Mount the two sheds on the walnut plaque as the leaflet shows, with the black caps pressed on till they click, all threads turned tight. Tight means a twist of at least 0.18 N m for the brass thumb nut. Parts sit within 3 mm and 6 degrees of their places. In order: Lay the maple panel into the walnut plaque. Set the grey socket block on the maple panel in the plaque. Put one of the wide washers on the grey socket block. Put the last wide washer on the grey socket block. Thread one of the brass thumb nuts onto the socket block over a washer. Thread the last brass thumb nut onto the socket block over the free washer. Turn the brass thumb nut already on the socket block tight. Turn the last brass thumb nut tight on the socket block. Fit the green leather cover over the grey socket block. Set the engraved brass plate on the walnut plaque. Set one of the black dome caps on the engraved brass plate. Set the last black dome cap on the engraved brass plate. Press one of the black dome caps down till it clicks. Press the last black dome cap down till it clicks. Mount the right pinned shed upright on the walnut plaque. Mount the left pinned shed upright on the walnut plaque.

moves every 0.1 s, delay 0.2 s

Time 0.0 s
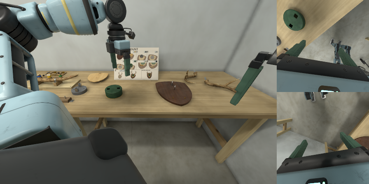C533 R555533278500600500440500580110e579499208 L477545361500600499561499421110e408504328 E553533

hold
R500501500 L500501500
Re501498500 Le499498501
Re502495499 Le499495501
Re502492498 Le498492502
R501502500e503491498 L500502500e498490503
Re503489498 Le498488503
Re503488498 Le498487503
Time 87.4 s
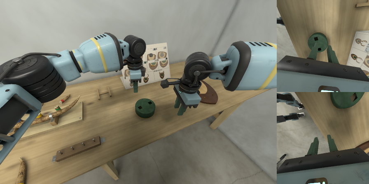C542 R543592320501600500492500600030e607524283 L494588351500600500491500600030e431537300 E500542

B464521521
B470517518
B477513514
B484510509
B491505505
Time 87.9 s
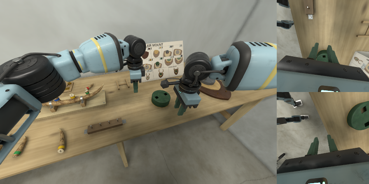C542 R543592320501600500492500600030e609524285 L494588351500600500491500600030e433538304 E500542

B498502502
B503503501
B507507502
B510511505
B513514507
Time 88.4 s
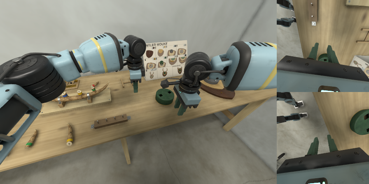C542 R542592320500600500492500600030e608524285 L494588351500600500491500600030e432537304 E500542

B516518509
B519521510
B522525511
B525528512
B527530514
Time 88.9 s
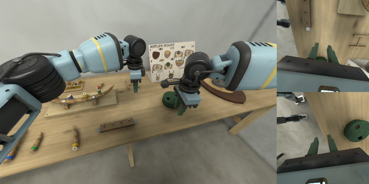C542 R542592320500600500492500600030e607524286 L494588351500600500491500600030e431537304 E500542

B529532515
B531534516
B533536517
B534538517
B535539518
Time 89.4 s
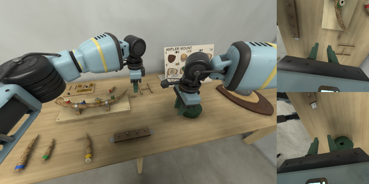C542 R543592320500600500492500600030e606524287 L494588351500600500491500600030e430537305 E500542

B536539518
B536539518
B536540518
B536540518
B535539518
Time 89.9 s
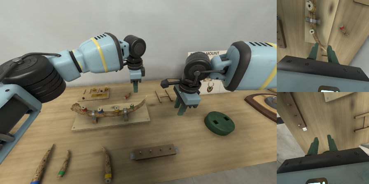C542 R543592320500600500492500600030e606524287 L494588351500600500491500600030e430537305 E500542

B534537518
B533536517
B531534515
B529532514
B527530514
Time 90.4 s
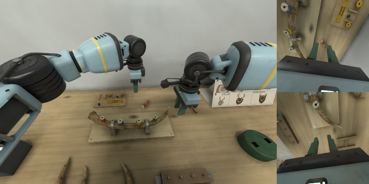C542 R543592320500600499492501600030e607524286 L494588351500600500491500600030e431537304 E500542

B524527513
B522524511
B519521510
B516517508
B513514506
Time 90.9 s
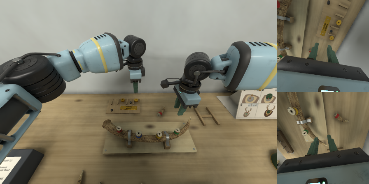C542 R543592320500600499492501600030e608524285 L494588351500600500491500600030e432537304 E500542

B510510505
B506506503
hold
hold
hold
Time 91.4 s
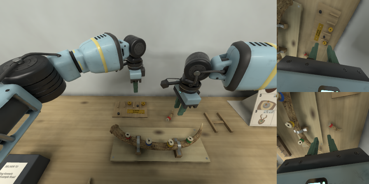C542 R543592320500600499492501600030e609524284 L494588351500600500491500600030e433537303 E500542

hold
hold
L497504501500501500506
L493509501500503500500
L489517503500506500500
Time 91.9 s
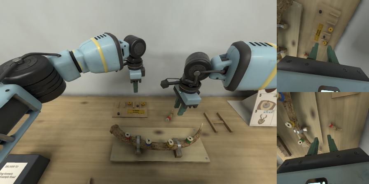C542 R543592320500600500492500600030e609524284 L494588351500600500491500600031e433538303 E500542

L485524505500508500500
L483532507500510500500
L483536509500511500500
L486535510500511500500
L489530510500509500500
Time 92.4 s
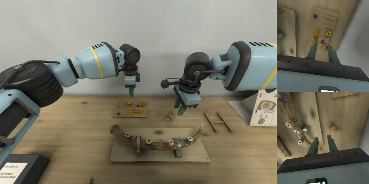C542 R543592320500600500492500600030e609524284 L487600353500600500505500600036e427546303 E500542

L493521508500506500500
L497513505500504500500e503503500
L499506503
hold
L500501500
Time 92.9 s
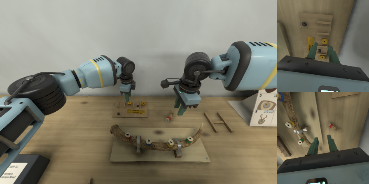C542 R543592320500600500492500600030e609524284 L483612357500600500518500598036e428550303 E500542

hold
hold
hold
L500503500
L501508501500501500500
L501514502
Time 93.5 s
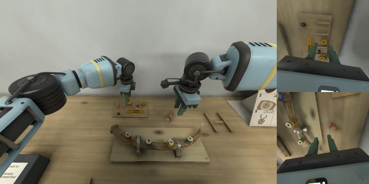C542 R543592320500600500492500600030e609525284 L483613358500600500517500598036e428551303 E500542

L502517502
L502520502500501501500
L501520502
L500517502
L500512500
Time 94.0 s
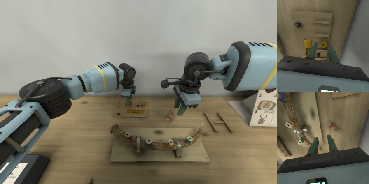C542 R543592320500600500492500600030e609524284 L483622359500600500519500598036e431556303 E500542

L500508500
L500505500
hold
hold
hold
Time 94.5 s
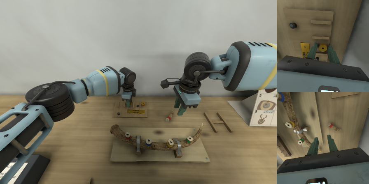C542 R543592320500600500492500600030e609524284 L483626359500600500519500598036e431558303 E500542

R497501503500500500506 L500500500500500500478
R494502506
R490504511500501500500
R486506515
R482507519500501500500 L500499500
R479508522500502500500 L500497500
